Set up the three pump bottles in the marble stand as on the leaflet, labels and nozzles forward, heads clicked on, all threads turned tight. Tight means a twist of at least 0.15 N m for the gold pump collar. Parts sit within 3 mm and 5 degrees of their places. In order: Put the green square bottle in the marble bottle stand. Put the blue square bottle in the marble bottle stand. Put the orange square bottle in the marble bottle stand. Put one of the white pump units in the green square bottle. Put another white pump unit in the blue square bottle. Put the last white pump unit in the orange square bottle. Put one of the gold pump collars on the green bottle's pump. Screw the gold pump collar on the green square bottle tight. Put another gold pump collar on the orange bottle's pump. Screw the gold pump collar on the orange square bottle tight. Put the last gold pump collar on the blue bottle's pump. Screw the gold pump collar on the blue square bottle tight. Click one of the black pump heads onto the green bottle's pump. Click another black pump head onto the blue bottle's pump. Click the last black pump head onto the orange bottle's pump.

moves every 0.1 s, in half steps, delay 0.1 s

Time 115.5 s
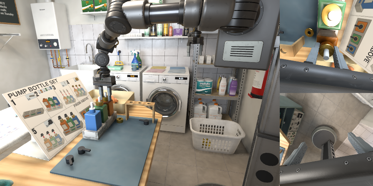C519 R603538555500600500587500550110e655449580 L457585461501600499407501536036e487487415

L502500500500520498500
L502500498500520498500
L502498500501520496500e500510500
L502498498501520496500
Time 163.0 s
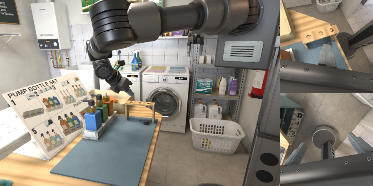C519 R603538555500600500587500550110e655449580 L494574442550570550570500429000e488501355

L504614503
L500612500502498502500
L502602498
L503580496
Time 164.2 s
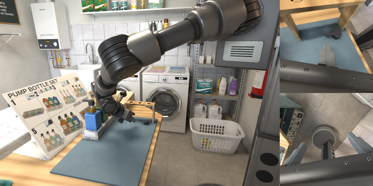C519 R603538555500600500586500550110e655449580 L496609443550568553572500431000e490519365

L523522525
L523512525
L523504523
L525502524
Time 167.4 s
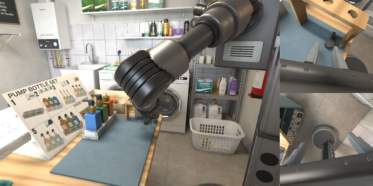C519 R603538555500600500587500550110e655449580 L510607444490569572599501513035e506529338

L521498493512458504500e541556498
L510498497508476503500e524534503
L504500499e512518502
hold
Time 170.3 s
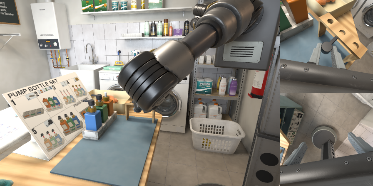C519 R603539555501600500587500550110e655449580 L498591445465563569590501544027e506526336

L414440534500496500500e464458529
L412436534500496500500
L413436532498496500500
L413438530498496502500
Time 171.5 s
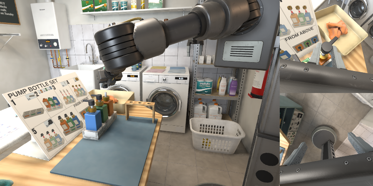C519 R603539555501600500587500550110e655449580 L457565461460563566587502550027e492511353

L500500500
L500508500
L500522498
L500532498e502510500
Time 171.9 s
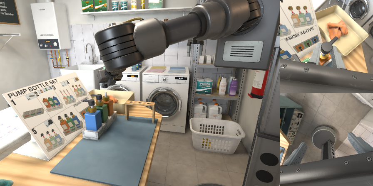C519 R603538555500600500587500550110e655449580 L457565461460563566587502550027e492511353

L500536498
L500532498
L502526500
L500518500
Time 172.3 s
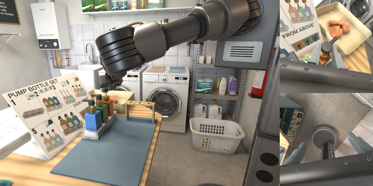C519 R603538555500600500587500550110e655449580 L457572461460563566587502550027e492514353

hold
hold
hold
L500500500500500500514
hold
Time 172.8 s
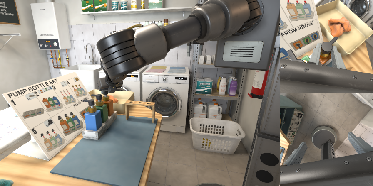C519 R603538555500600500587500550110e655449580 L457574461460563566587502550027e492515353

hold
hold
hold
hold
L502500500494504497500
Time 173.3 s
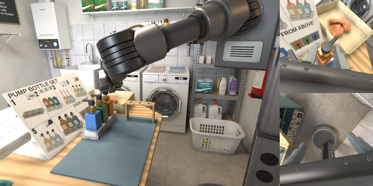C519 R603538555500600500587500550110e655449580 L457574461460563566587502550041e492515353

L502504502483510490500
L501506504470518484500
L501508504455524477500
L502508502445528474500
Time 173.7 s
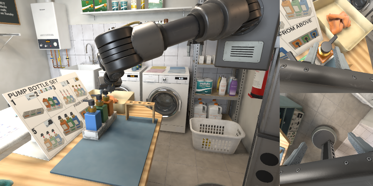C519 R603538554500600500587500550110e655449580 L457575461468572562590502544041e490512358

L502506500439528475500
L500504498436530479500
L503504496436530481500e487428664
L501500496441526486500e499426665
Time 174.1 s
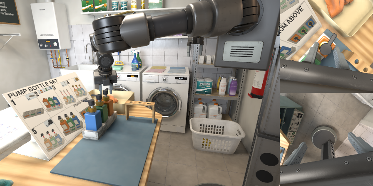C519 R603538555501600500587499550110e655449580 L457576462490594533597501525041e483502382

L499496496451522491500e514438645
L496496497466516495500
L498498498
hold
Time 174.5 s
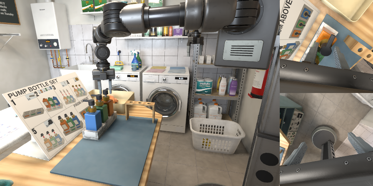C519 R603539555500600500587500550110e654448580 L457576461500600502600500510041e485490409

hold
hold
L500498500500500502475
hold
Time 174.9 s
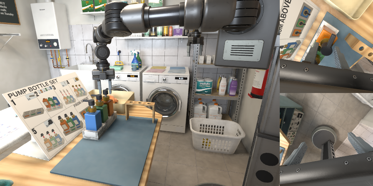C519 R603538554501600500586500550110e654448580 L457576460500600500600500509041e485490411

hold
L500500500
hold
hold
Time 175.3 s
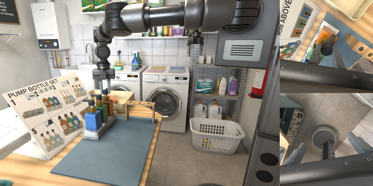C519 R603539555500600500587500550110e654448580 L457576461499600500600501509027e485490410

L500500500500496500500
L500500500500480500500e498490502
L500500500500460500500e502482502
L500500500500442500500e503478505
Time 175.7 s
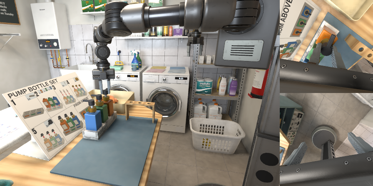C519 R603539555500600500587500550110e654448580 L457576461499600500599501514027e485490411

L500500500500432498500e501482506
L500500498500426498500
L500500498500424500500e498496498
L500502500500426500500
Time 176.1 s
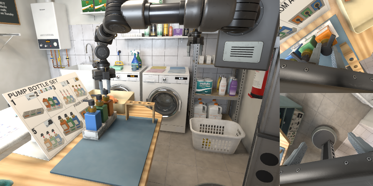C519 R603538555500600500587500550110e655449580 L457576461500600500584500555027e486487411

L500500500500426500500e500492502
L500500500500426500500
L500500498500426500500
L500502498500432500500
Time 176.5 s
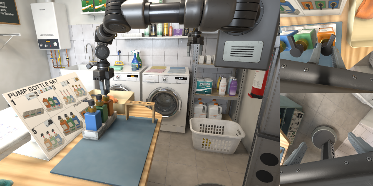C519 R603538555500600500587500550110e654448580 L457576461500600500546500589027e486486412

L500500498500446500500
L500500500500468500500
L500500500500486500500
hold
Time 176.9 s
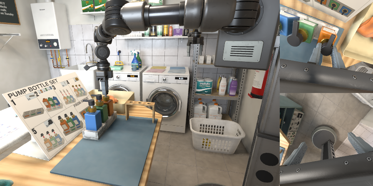C519 R603538555500600500587500550110e654449580 L457576461500600500510500599027e485489411

hold
L500504500
L500508500
L500514500
L500518500
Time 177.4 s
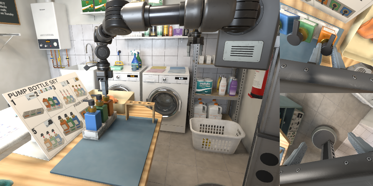C519 R603538555500600500587500550110e654449580 L457576461500600500509500600027e485489411

L500522500
L500526498
hold
hold
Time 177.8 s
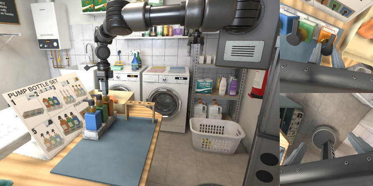C519 R604538555500600500587500550110e654449580 L457576461499600500509500600027e486489411

L500520498
L500514498
L500510498
L500504498
hold
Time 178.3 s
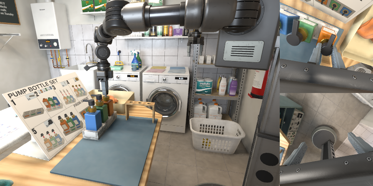C519 R603539555500600500587500550110e654449580 L457576461499600500509500600027e485489411

hold
hold
L500500500500500500500
hold
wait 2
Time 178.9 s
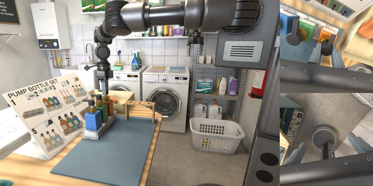C519 R603538555500600500587500550110e655449580 L457576461499600500509500600027e485489411

L500500500500500500514
hold
hold
hold
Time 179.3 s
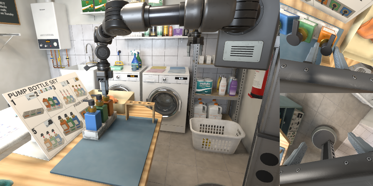C519 R603538555500600500587500550110e654449580 L457576461500600500509500600041e485489411

L500492500
L500472498e500474500
Re500500500 L500446498e500452498
L500418500e503426494
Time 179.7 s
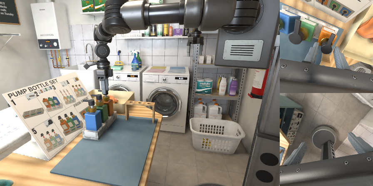C519 R603538555501600500587499550110e654448580 L457573461500600500509500600041e485488410

L502410498e506426497
L500410500e510424503
L502440498e509446505
L500470500e506472503
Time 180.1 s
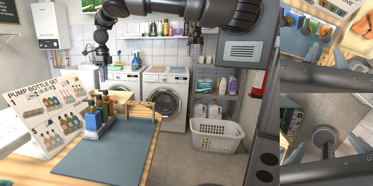C519 R603538555500600500587500550110e655449580 L457556461499600500509500600041e486473409

hold
hold
hold
hold
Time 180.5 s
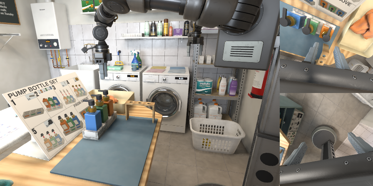C519 R603538555501600500587500550110e655449580 L457554461500600500509500600041e487470410

hold
L500498500
hold
hold
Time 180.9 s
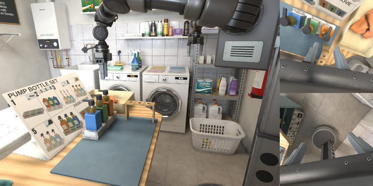C519 R603538555500600500587500550110e655449580 L457554461500600500509500600041e487470410

hold
hold
hold
hold
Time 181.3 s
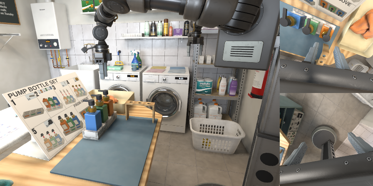C519 R603538555500600500587500550110e655449580 L457554461500600500509500600041e487470410

hold
